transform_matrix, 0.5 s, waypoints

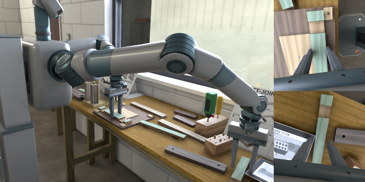R 477 -783 29, 0 -1 -100, -19 98 -1, 52. L 398 -88 35, 0 0 -100, -100 -5 0, 45. Base. Camera -317 -1038 529, 65 71 -28, 74 -67 4
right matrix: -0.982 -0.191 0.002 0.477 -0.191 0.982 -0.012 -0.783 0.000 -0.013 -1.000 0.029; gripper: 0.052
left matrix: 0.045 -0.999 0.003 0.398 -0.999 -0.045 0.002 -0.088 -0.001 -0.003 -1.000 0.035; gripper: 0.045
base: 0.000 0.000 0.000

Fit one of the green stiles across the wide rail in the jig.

right matrix: -0.981 -0.192 -0.003 0.477 -0.192 0.981 0.003 -0.782 0.003 0.004 -1.000 0.023; gripper: 0.000
left matrix: 0.047 -0.999 -0.002 0.398 -0.999 -0.047 0.001 -0.089 -0.001 0.001 -1.000 0.032; gripper: 0.035
